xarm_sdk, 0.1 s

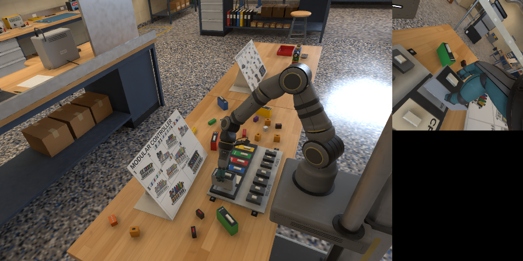R 392 76 111, 0 1 -100, -1 100 1, 42, tips 13 13 105, 17 67 105, 4 67 105. Base. Camera 121 745 889, 40 -70 -60, -89 -45 -7
arm.set_servo_cartesian([391.8, 75.7, 111.4, 179.6, -0.1, -179.3])
arm.set_gripper_position(444)
arm.move_thumb(13.1, 12.6, 104.5)
arm.move_index(17.4, 67.1, 105.1)
arm.move_middle(3.6, 67.5, 105.2)
base.move(0.0, 0.0, 0.0)

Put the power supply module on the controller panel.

arm.set_servo_cartesian([392.0, 70.6, 101.8, 179.9, -0.1, -179.3])
arm.set_gripper_position(289)
arm.move_thumb(15.1, 40.4, 97.4)
arm.move_index(17.0, 48.3, 101.2)
arm.move_middle(3.8, 57.5, 103.0)
base.move(0.1, -0.1, 0.0)
